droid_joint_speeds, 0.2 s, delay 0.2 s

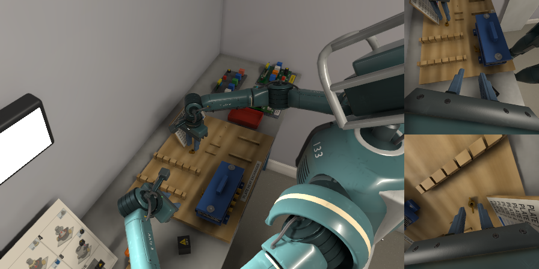R joints 69 10 -77 54 -112 84 -41, 571 -79 66, 0 0 -100, 99 -11 0, 29. L joints 46 65 -54 106 -75 66 -71, 427 209 159, 4 -64 -77, -98 12 -15, 34. Torso joints 505. Base. Camera 69 565 946, 41 -57 -71, -80 -60 2

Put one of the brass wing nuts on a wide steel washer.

[0.00, -0.01, 0.00, -0.02, 0.00, 0.00, -0.01, 0.74, -0.19, 0.12, 0.14, -0.21, 0.35, -0.36, 0.12, 0.69, 0.000, 0.000, 0.000, 0.00]
